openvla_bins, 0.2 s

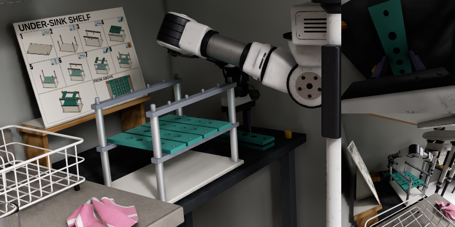R 219 56 1736, 9 96 26, -72 24 -65, 57. Base. Camera 1406, -9 -96 -25

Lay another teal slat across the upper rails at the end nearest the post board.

125 97 121 128 128 128 110 128 128 128
